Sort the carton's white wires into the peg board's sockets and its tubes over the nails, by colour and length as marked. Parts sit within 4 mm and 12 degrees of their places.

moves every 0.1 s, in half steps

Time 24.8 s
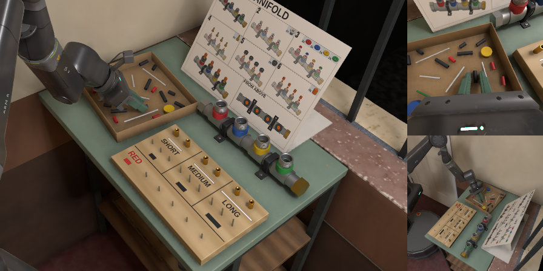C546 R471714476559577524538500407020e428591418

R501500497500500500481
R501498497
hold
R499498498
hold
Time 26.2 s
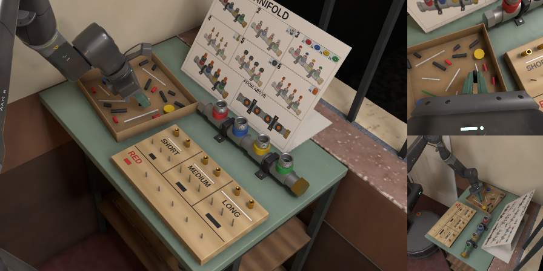C546 R474707472541589517535502406009e430581411

R517476461491504527500
R521476454491504531500
R524474446489504534500
R526474439490504536500
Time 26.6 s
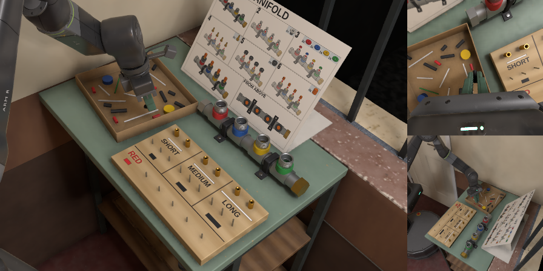C546 R479702462520597510532504405009e436575404

R528476434490504536500
R531478430488504537500
R533480430488504537500
R532484428488504537500
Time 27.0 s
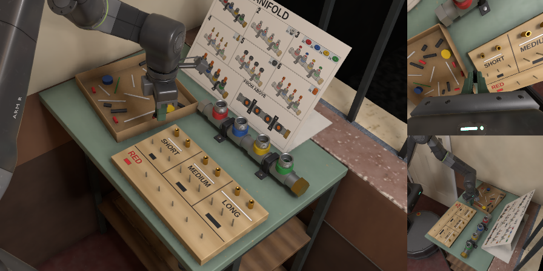C546 R484697450496600504528505404009e448572396

R531486428488504537500
R529490431488504537500
R530492433488504537500
R527496436488504537500
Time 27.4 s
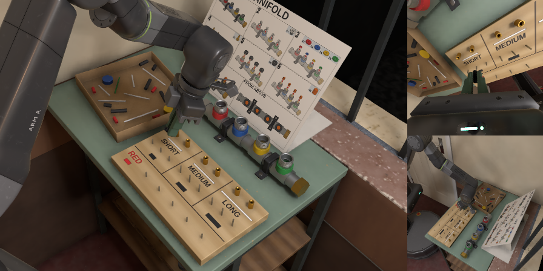C546 R492695433465594496523504403009e461575391

R525498441490504536500
R521502449489504534500
R518506457488504535500
R512510465490504536500
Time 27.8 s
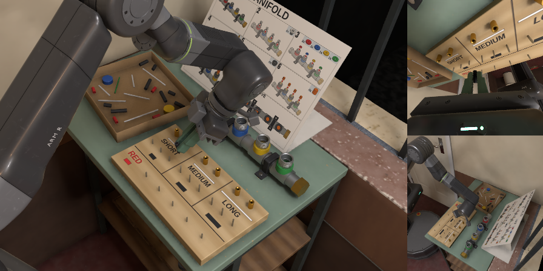C546 R497695423444582491520503402009e475584390

R509514473489504534500
R504514483491504527500
R501512491494504519500
R499504496498502511500
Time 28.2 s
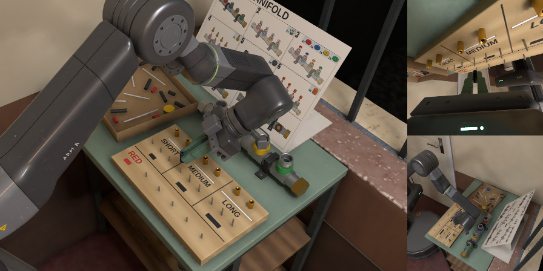C546 R499698418426566488516500401009e484595391

hold
hold
R497500499
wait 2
R496500500
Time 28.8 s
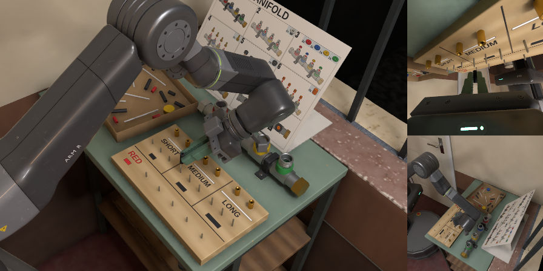C546 R499699418424564488516500401009e485596391

hold
R496498501
hold
hold
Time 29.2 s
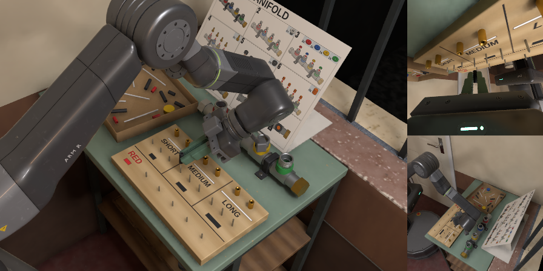C546 R499699418424564488516500401009e485596391

hold
R497504499
R497510497
R497516497
R499518498
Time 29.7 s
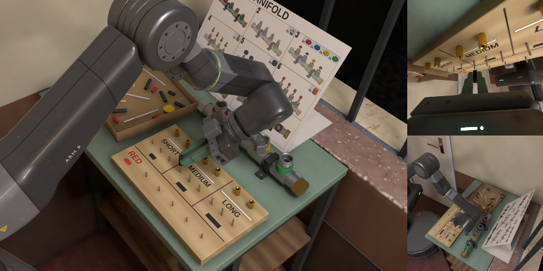C546 R498701418424564488516500401009e485597392

R500520500
R497524499
R497522499
R497516499499500498510
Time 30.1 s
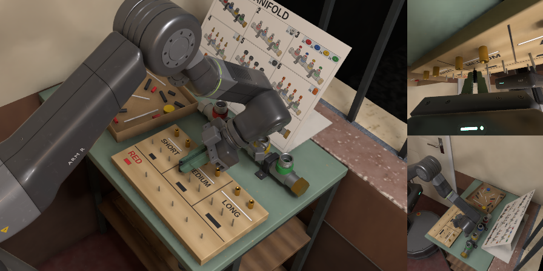C546 R498706418424564488516500401009e487601393

hold
R497502499
hold
hold
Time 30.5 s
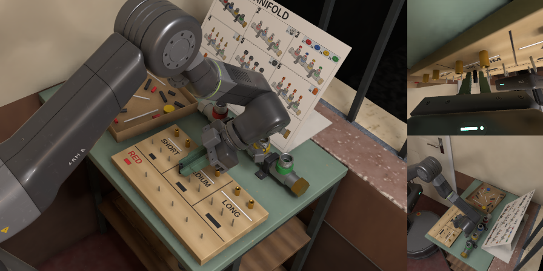C546 R499707418424564488516499401019e487602393

hold
R500494500
R507480502
R517464506
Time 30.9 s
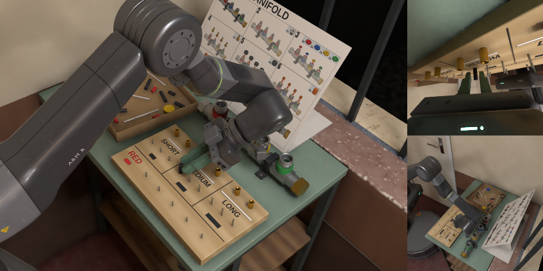C546 R500705418424564488516499401019e487601393

R525442514502500495500
R526426524503500490500
R515426533503500480500
R502434540505500468500
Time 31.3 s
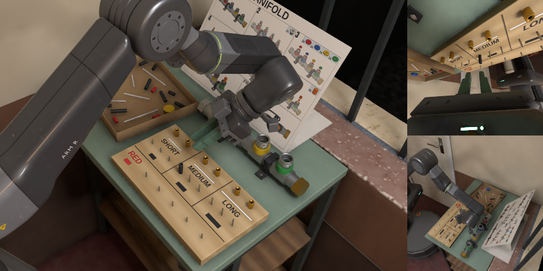C546 R505690424433573489516500401019e482593391

R485444544505498464500
R472454551505498464500
R462464557506500466500
R452472559508500465500
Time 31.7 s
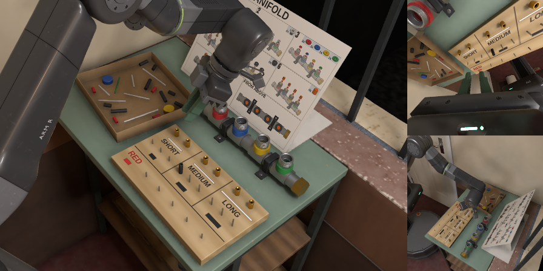C546 R500681434452587492516500401019e467578390

R444482560507500463500
R435490561505500464500
R432500562505500464500
R431510561507500463500
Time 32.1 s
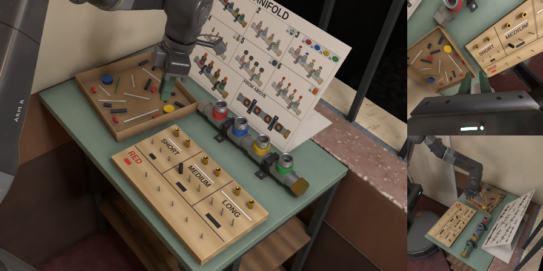C546 R484680450482598497517500401019e450569392

R428518559507498463500
R430524557508498465500
R432534552508500465500
R437540548505500464500
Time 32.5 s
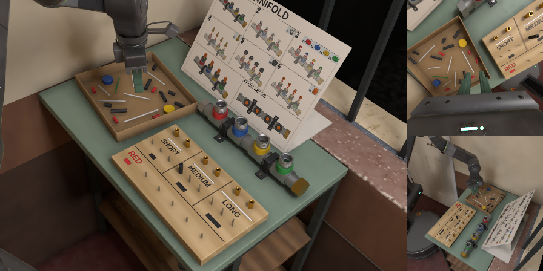C546 R469686462509600501517500401019e434568397

R442548544505500464500
R448554537508500465500
R459560526508500465500
R470564518507500467500
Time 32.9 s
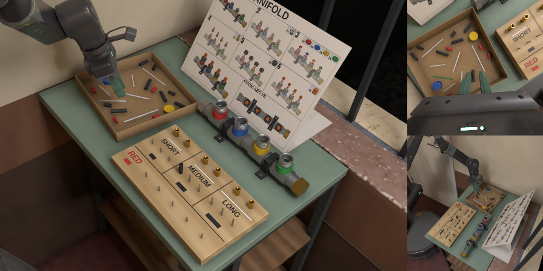C546 R458699470536593506517499401019e421575406

R483560511504498477500
R493548503504498488500
R499526498502500495500
hold
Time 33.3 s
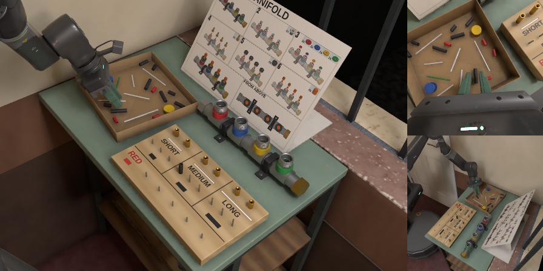C546 R456707472544590508518500402019e417583413

hold
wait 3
R503498497
R505496496
hold
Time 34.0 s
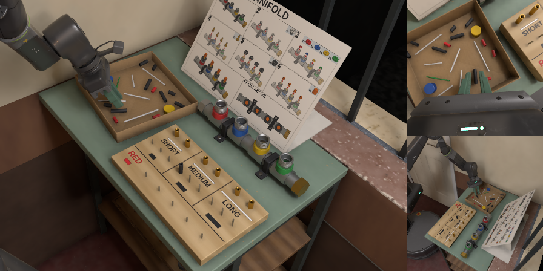C546 R457707471544590508518500402019e418582413

hold
hold
R500514500
R500530500501502502500
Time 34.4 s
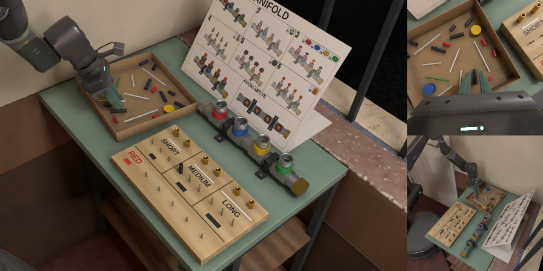C546 R457710472543590507518500402019e418583413

R500532500
R499524498
R499514498
R501506497
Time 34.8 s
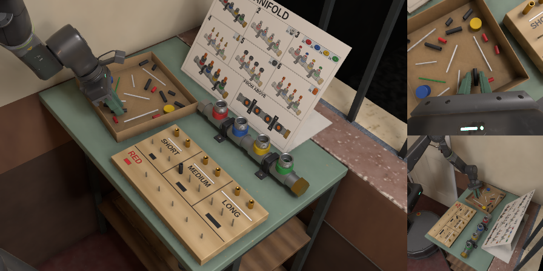C546 R457714472543590507517500401019e418587416

R501502497
hold
R499498498500500500481
hold
hold
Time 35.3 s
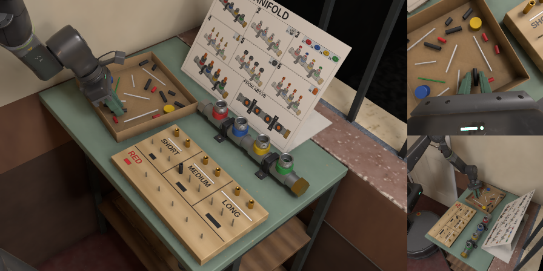C546 R457715472543590507517500401011e418587417

hold
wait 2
R501496497
R502488495501502504500
R503476492504504509500
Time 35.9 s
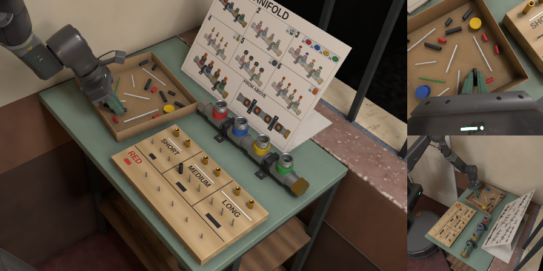C546 R457714471542590507516500401009e418587416

R510466486509510518500
R517462478510514526500
R525462469511516530500
R530462461511516530500
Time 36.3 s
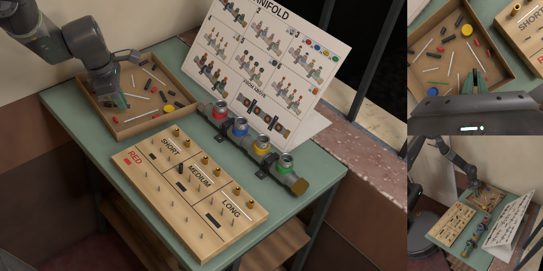C546 R460706467526596511506510401009e424578408

R537464452510516531500
R543466443510518532500
R547468437512518532500
R549470432512516532500
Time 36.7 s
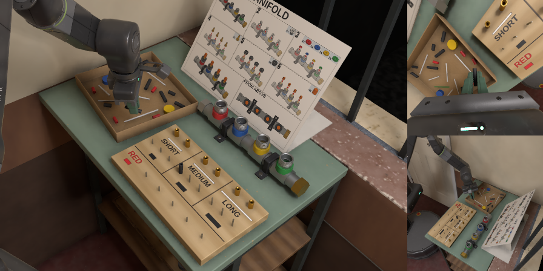C546 R470699456505598518490518402009e436568397

R552474429510516532500
R555476426510516531500
R559480424510516531500
R560482422510516532500
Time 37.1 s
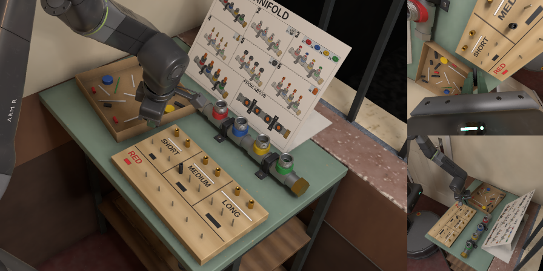C546 R482694439484595527473522406009e450564385

R560484422512518532500
R557488420512518532500
R556492423511516530500
R557494425511516530500
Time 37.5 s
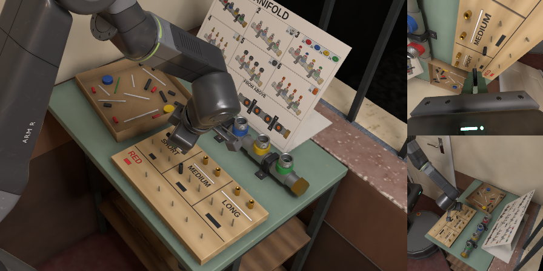C546 R495691422467586539455522413009e466565373

R552498429510516532500
R549500432510516532500
R545504438511516530500
R540508442511516530500
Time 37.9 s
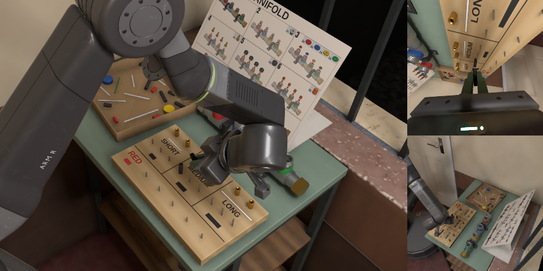C546 R507691407453572551440516422009e482572363

R535510450511516530500
R531514458511516530500
R523518465512518532500
R516520475511516530500
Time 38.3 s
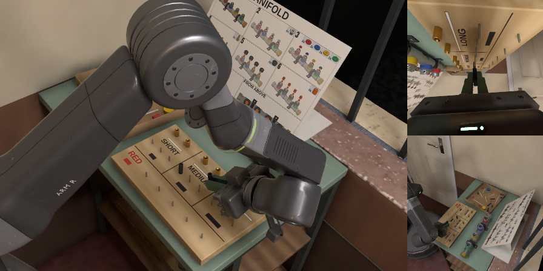C546 R514694398446557562429508430009e496583355

R509518484509512524500
R502516493506510517500
R497508497503506507500
R497500499501502502500
